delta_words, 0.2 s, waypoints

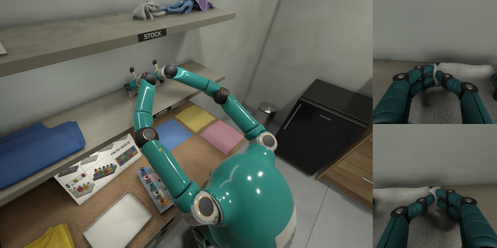R -202 535 947, -60 53 60, 71 -1 71, 2, tips 0 -9 143, 12 9 145, -12 10 145. L -298 534 848, -60 53 60, 70 -1 71, 0, tips 0 8 143, 12 -10 146, -12 -8 145. Base. Camera 949, 3 70 71, 100 -5 0

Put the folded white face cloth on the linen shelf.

R left 1 down 2 away 2 tipaway 0 close 2t500515493i500487495m500487494 L left 1 down 5 away 1 tipaway 0 close 1t500484492i500514493m500512495
